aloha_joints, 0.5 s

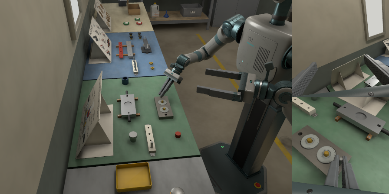R joints -19 42 0 135 -151 64 17, 469 -342 903, 66 16 -74, 23 -97 0, 9. L joints 39 53 -11 134 -107 48 9, 585 186 1363, 66 -74 -7, -75 -66 -5, 128. Torso joints 824. Base. Camera 1071 744 1829, -33 -72 -61, -91 41 0
[0.679, 0.917, -0.200, 2.334, -1.862, 0.846, 0.161, 1.00, -0.331, 0.738, 0.001, 2.353, -2.628, 1.117, 0.298, 0.07, 0.824, 0.000, 0.000, 0.000]

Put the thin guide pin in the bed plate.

[0.680, 0.916, -0.200, 2.334, -1.863, 0.846, 0.161, 1.00, -0.337, 0.730, -0.005, 2.338, -2.638, 1.101, 0.289, 0.00, 0.824, 0.000, 0.000, 0.000]
